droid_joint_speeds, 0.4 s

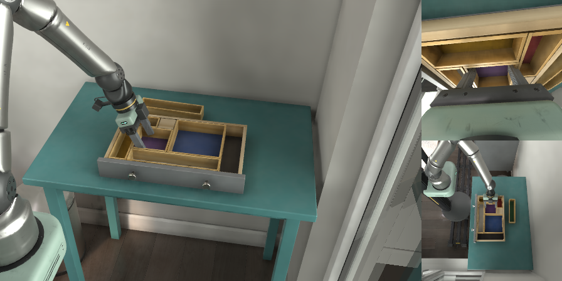R joints -11 35 -33 119 -9 24 82, 464 -206 41, 0 -39 -92, 100 1 0, 73. Torso joints 482. Camera -508 -500 884, 76 8 -64, 14 -99 4

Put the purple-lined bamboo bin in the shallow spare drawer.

[-0.04, -0.10, -0.04, 0.00, -0.02, 0.08, -0.01, 0.54, 0.000]
